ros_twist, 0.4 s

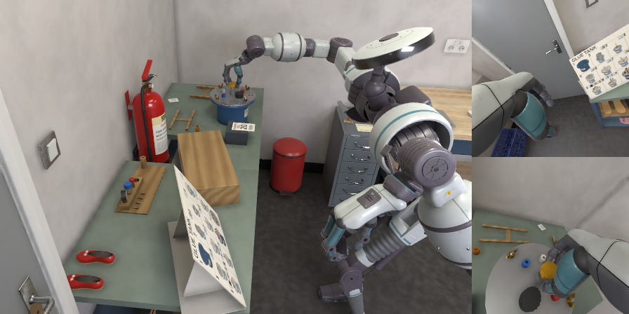R 576 -722 216, 1 0 -100, 70 -72 1, 38, tips 22 28 153, 34 87 154, 9 86 154. L 416 595 382, 0 0 -100, -97 -26 0, 40, tips 21 -27 153, 30 -88 155, 6 -88 154. Base. Camera 721 1152 1006, -8 -83 -56, -100 7 3

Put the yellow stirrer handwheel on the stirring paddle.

right_twist: {linear: {x: -0.001, y: 0.001, z: -0.015}, angular: {x: 0.00, y: 0.00, z: 0.00}}
right_gripper: {position: 0.023}
right_thumb: {thumb_x: -0.002, thumb_y: 0.011, thumb_z: -0.007}
right_index: {index_x: 0.000, index_y: -0.004, index_z: -0.002}
right_middle: {middle_x: 0.000, middle_y: -0.006, middle_z: -0.002}
left_twist: {linear: {x: 0.000, y: 0.000, z: 0.000}, angular: {x: 0.00, y: 0.00, z: 0.00}}
left_gripper: {position: 0.041}
left_thumb: {thumb_x: 0.000, thumb_y: 0.000, thumb_z: 0.000}
left_index: {index_x: 0.000, index_y: 0.000, index_z: 0.000}
left_middle: {middle_x: 0.000, middle_y: 0.000, middle_z: 0.000}
cmd_vel: {linear: {x: 0.000, y: 0.000}, angular: {z: 0.000}}
